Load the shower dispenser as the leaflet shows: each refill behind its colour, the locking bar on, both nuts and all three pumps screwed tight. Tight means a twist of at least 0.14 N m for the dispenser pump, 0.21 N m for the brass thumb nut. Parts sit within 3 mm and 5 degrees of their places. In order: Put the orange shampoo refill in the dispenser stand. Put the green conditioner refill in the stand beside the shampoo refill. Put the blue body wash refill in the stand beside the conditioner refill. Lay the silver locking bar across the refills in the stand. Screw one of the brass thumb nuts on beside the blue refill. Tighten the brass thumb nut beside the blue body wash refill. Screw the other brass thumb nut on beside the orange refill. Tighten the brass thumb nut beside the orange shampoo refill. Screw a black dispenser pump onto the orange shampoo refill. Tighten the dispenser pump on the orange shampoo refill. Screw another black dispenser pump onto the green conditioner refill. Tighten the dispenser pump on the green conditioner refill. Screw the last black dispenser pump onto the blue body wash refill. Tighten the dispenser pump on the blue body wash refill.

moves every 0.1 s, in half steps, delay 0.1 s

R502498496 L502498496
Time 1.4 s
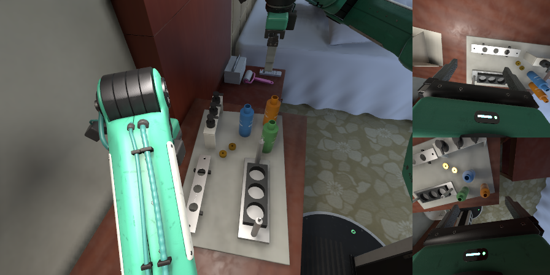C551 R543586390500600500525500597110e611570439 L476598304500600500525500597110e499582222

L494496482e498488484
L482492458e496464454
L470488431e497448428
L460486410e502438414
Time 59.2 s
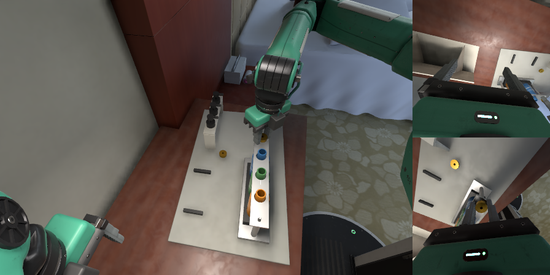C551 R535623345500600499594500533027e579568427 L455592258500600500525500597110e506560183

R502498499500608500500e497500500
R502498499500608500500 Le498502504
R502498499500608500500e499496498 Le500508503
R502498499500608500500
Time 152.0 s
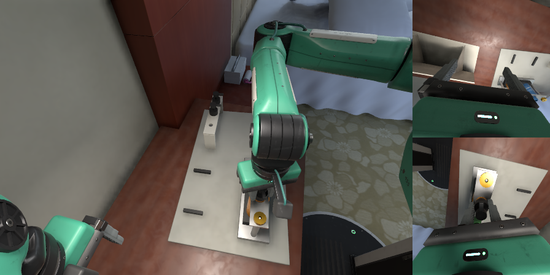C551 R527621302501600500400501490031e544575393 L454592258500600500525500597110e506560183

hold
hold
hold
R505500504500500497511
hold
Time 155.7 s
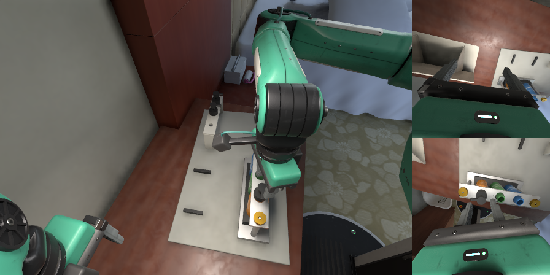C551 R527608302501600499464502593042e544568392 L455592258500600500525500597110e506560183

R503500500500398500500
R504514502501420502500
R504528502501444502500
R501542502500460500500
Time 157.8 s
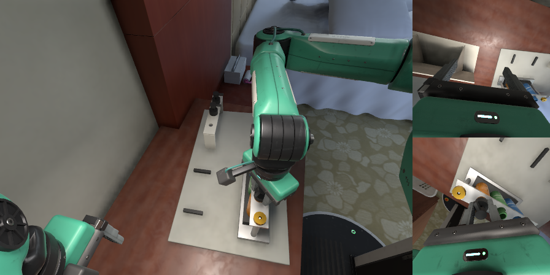C551 R527622302501600500466501594031e544579392 L455592258500600500525500597110e506560183

R503502500502590499500
R503502500502590499500
R503502500502590499500
R503502500502590499500
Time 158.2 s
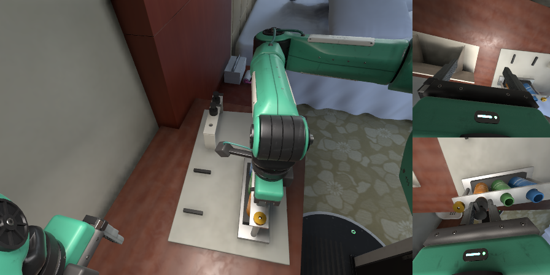C551 R527622302501600499533500594031e544580392 L455592258500600500525500597110e506560183

R503502500503590498500
R503504500503590498500
R503502500502590499500
R503502500502590499500
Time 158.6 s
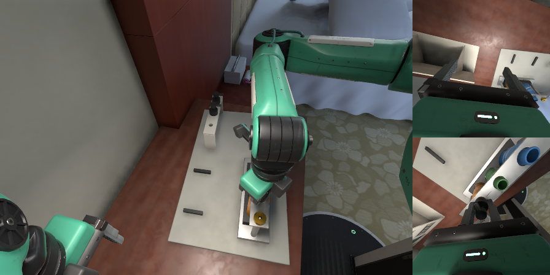C551 R527622302502600499586499552031e544580392 L455592258500600500525500597110e506560183

R503502500502590499500
R503502500502590499500
R503502500502590499500
R503502500503590498500
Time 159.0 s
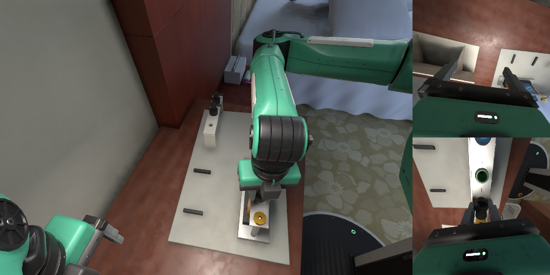C551 R527622302501600499599499485031e544581392 L455592258500600500525500597110e506560183

R502502503502590496500
R504502502500590497500
R504502502500590497500
R503504500500590497500
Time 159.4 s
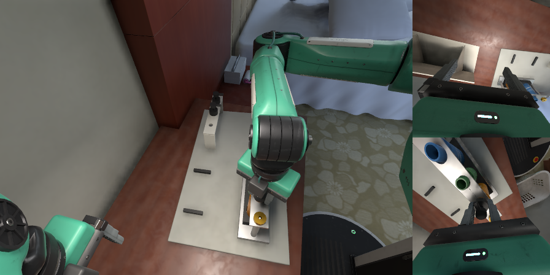C551 R527622302501600499567499426031e544582392 L455592258500600500525500597110e506560183

R502504503502592496500
R504502502502576499500
R504502502502542499500
hold
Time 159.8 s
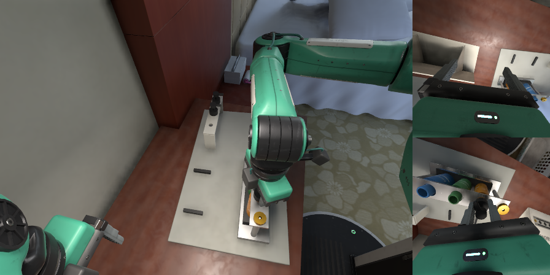C551 R526622302501600500521500402031e544582391 L455592258500600500525500597110e506560183

hold
hold
R503506500499504498500
R503508500499510498500
R504510502500524500500
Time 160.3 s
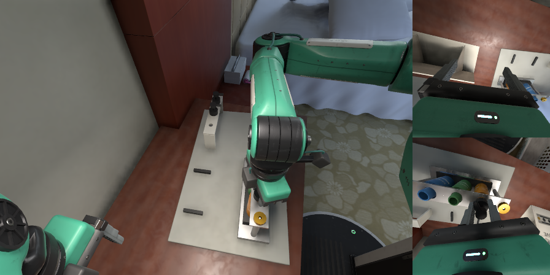C551 R526622302502600500518499402031e544582391 L455592258500600500525500597110e506560183

R504512502500538500500
R504512502499546498500
R503512500500548500500
R503512500500548500500
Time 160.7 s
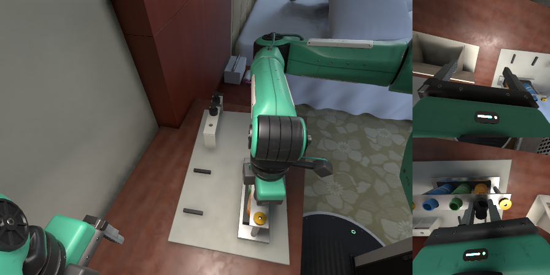C551 R527622302501600499489499401031e545583392 L455592258500600500525500597110e506560183

R504512502500546500500
R504512502502530499500
R503512500502512499500
hold
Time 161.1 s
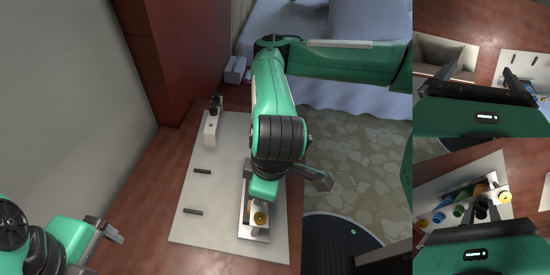C551 R527622302501600499463500407031e545583391 L455592258500600500525500597110e506560183

hold
R504504502e502496506
R504498502499500498511e501484504
R503498500e501490504
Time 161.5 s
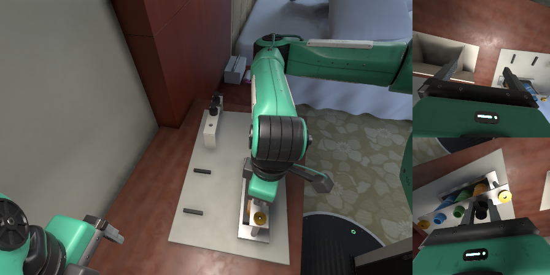C551 R527622302501600499462500407031e545582392 L455592258500600500525500597110e506560183

R503498500500500500500e500496500
hold
R503492500
R501472502e498478501
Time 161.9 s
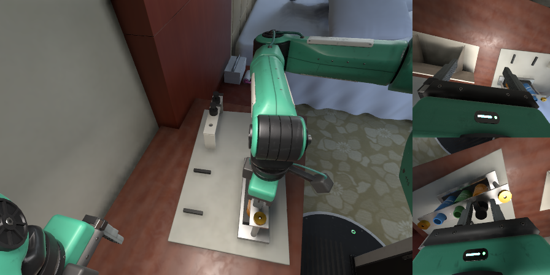C551 R527622302502600499462500407042e545581392 L455592258500600500525500597110e506560183

R501448504500498500500e498440504
R499428513500490500500e501430512
R497420527500476500500e514430522
R490450554500454500500e529444541
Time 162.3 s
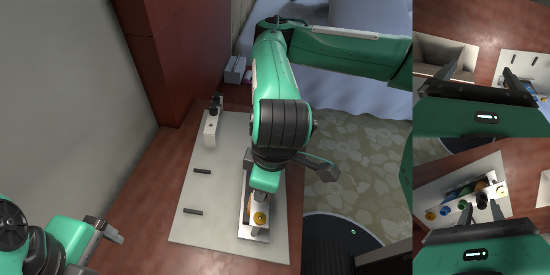C551 R526610304502600499468500405042e546566395 L455592258500600500525500597110e506560183

R485486578500434500500
R482504587498424501500
R482510587498424501500
R483510586500424500500
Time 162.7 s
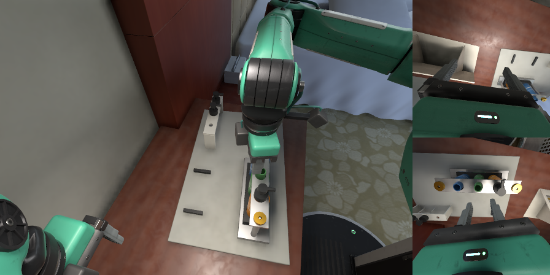C551 R522607320501600499517499402042e555567408 L455592258500600500525500597110e506560183

R483510586501424502500
R483508586501424502500
R482508584500424500500
R482510584500422500500
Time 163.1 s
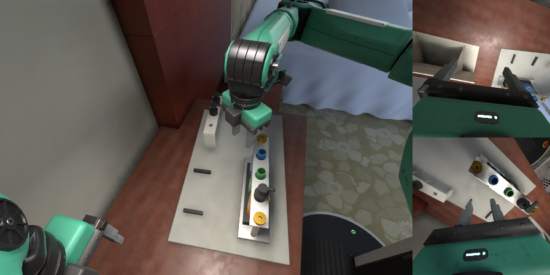C551 R518609339501600500569499427042e566570418 L455592258500600500525500597110e506560183

R482510584501422502500e545504534
R482508584501424502500
R483506586500424500500
R483508586500424500500
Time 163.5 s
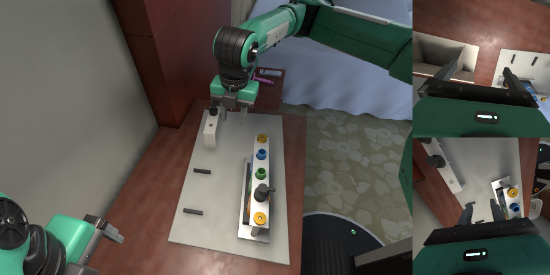C551 R513611358501600500597499478042e577572426 L455592258500600500525500597110e506560183

R482510584501424502500
R481508583501424502500
R481508583500424500500
R482508584500422500500
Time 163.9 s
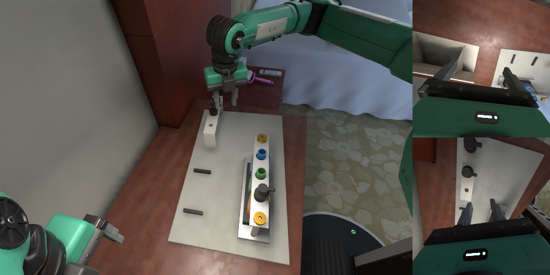C551 R509613377500600500594500535042e585573430 L455592258500600500525500597110e506560183

R482508584500422500500
R482510584501424502500e519500509
R483514579501426502500e515498507
R487520561501444502500
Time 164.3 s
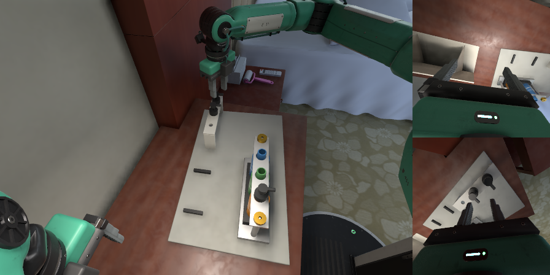C551 R504616396500600500559500581042e590573433 L455592258500600500525500597110e506560183

R491526539501464502500
R497522517502482499500
R501512504
R502504499
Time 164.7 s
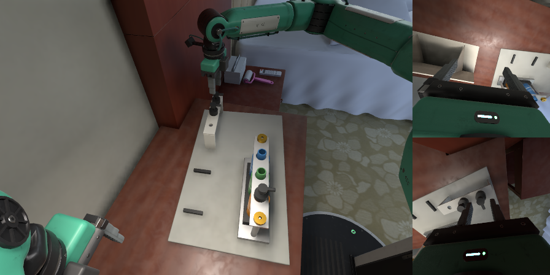C551 R502621404500600500538500593042e590575433 L455592258500600500525500597110e506560183

R503500498501500502500
hold
hold
hold
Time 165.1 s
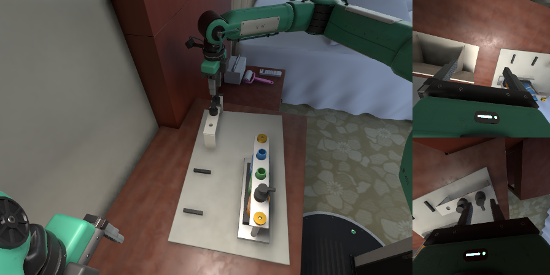C551 R502622404499600501538500593042e591575433 L455592258500600500525500597110e506560183

hold
R500498497
hold
R500496497
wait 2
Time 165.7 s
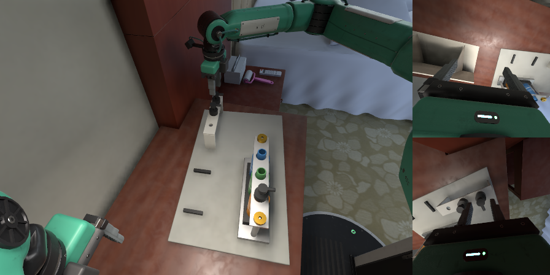C551 R502621404500600501538500593042e590575433 L455592258500600500525500597110e506560183

hold
R504514495
R505530494498500501500
R505542496
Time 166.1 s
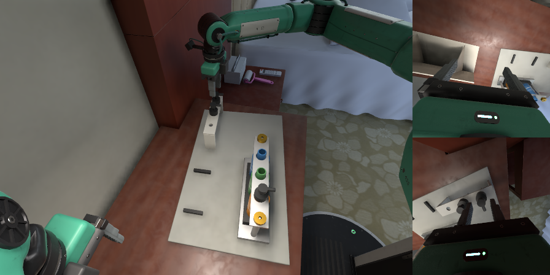C551 R502625403499600500538500593042e591576433 L455592258500600500525500597110e506560183

R502544499500500500500
R502538499
R502526499
R502516499
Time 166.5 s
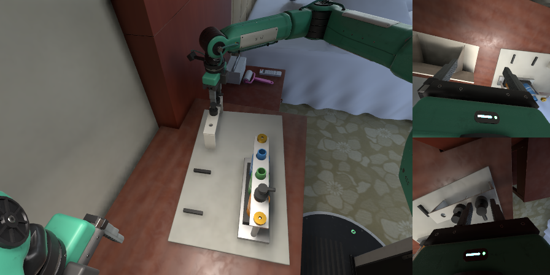C551 R502633403499600500538500593042e591579433 L455592258500600500525500597110e506560183

R502508499
hold
hold
R502498499500500500460
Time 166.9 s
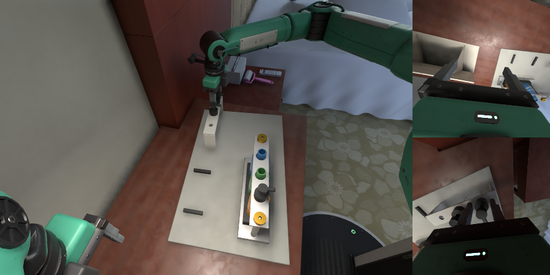C551 R502635403499600500538500593042e591580433 L455592258500600500525500597110e506560183

R502498499500500500460
R502498499500500500466
hold
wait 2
R503478498
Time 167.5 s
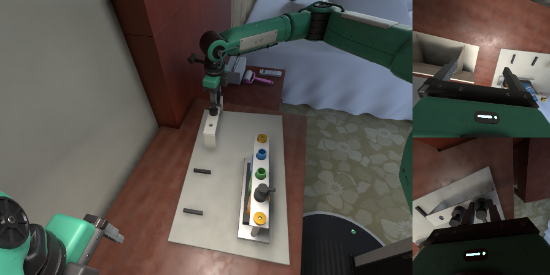C551 R502635403500600500538500593031e591580433 L455592258500600500525500597110e506560183

R503458498
R502444499
R502438499
R502434499
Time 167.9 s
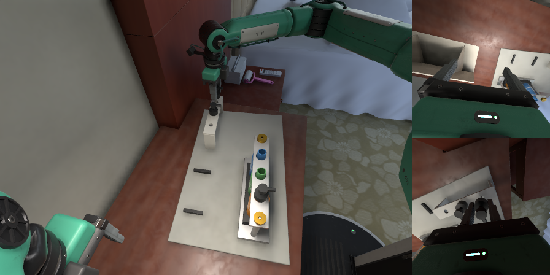C551 R502624403499600500538500593031e591576433 L455592258500600500525500597110e506560183

R503436498
R503436498
R503436498
R502436496
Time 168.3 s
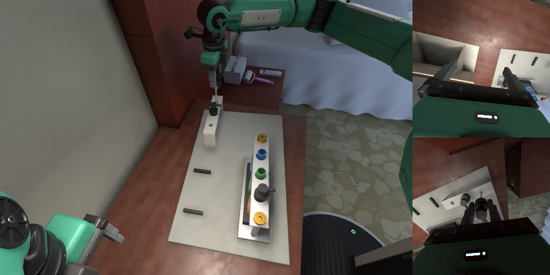C551 R503610403499600500538500593031e590572433 L455592258500600500525500597110e506560183

R505438486500496500500e488472494
R517446448500484500500
R529456410500472500500
R535470388500466500500
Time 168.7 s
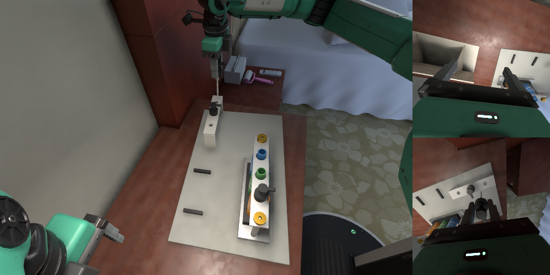C551 R506599392499600500527500596031e587567432 L455592258500600500525500597110e506560183

R538478381500464500500e471472484
R537484380499464498500e466466480
R537486380499464498500e457476474
R538488379499464498500
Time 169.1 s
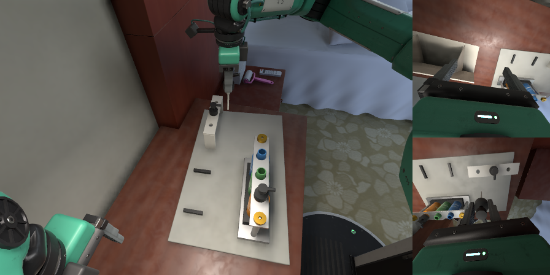C551 R514595366500600500500500600031e580561428 L455592258500600500525500597110e506560183

R537486380499464498500
R537484380499464498500e444464457
R538484379500464500500e442458451
R539484380498464501500e439468443
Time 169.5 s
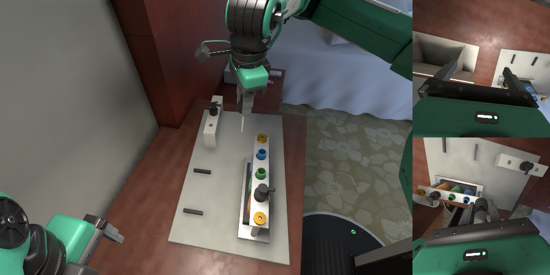C551 R522592340500600501473499596031e568554418 L455592258500600500525500597110e506560183

R539488383497464500500
R532496401499470498500
R524504424500478500500
R515516459498488501500
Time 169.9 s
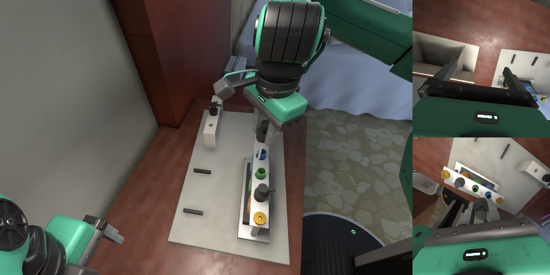C551 R529591318500600501452499587031e556551405 L455592258500600500525500597110e506560183

R508522487
R504518499
R501510502500498500500
hold
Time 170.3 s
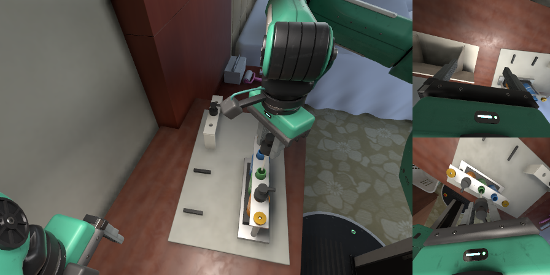C551 R529595317500600500449500586031e555553404 L455592258500600500525500597110e506560183

R503500500500500500500
R503498500
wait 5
R504500502
hold
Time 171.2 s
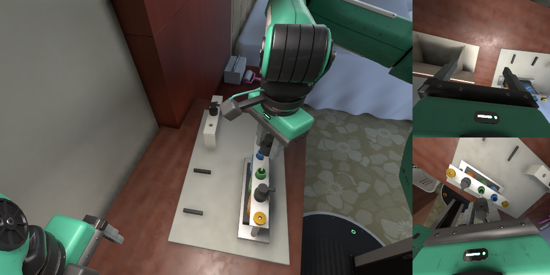C551 R529595317500600500449500586031e555553405 L455592258500600500525500597110e506560183

hold
hold
R502508503
R502522503
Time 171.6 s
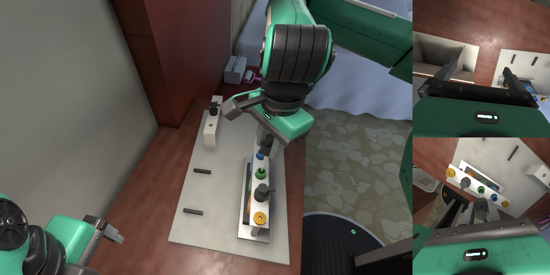C551 R529596317500600500449500586031e555554405 L455592258500600500525500597110e506560183

R504542502
R503560500
R503566500e499534506
R503562500e501532509
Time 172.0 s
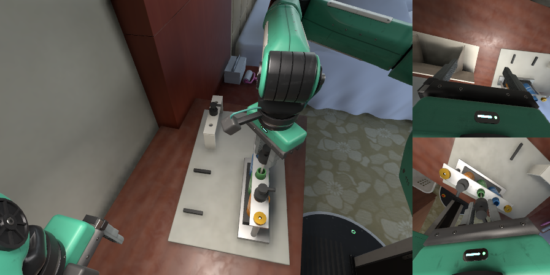C551 R529608317500600500449500586031e554560406 L455592258500600500525500597110e506560183

R503548500e500526503
R503536500
R502520499
R503510500
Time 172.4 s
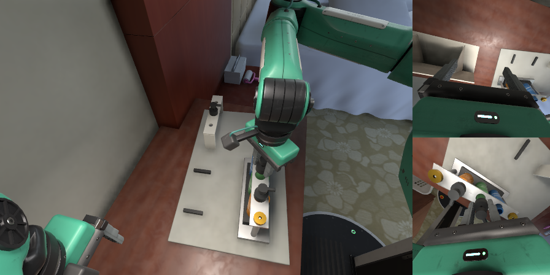C551 R530617317500600500449500586031e554565406 L455592258500600500525500597110e506560183

hold
hold
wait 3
R502500499498500501500
R500500497
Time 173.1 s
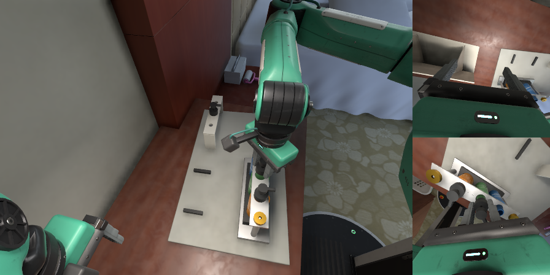C551 R530617317500600500449500586031e554565406 L455592258500600500525500597110e506560183

R502502499
R502506499
R503510500
R503510500
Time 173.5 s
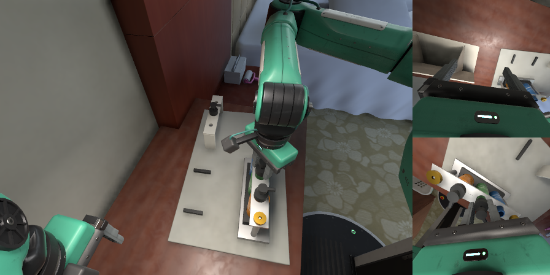C551 R529619317500600499449501586031e554566406 L455592258500600500525500597110e506560183

R503508500
R503508500
R503508500
R503498500
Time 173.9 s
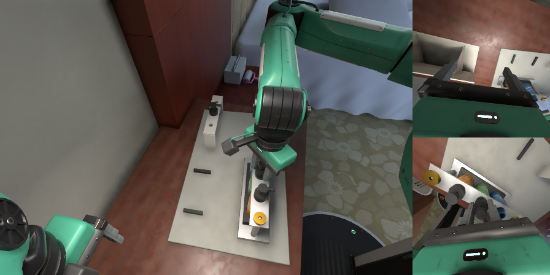C551 R529620317500600499449500586031e554567406 L455592258500600500525500597110e506560183

hold
hold
hold
hold
hold
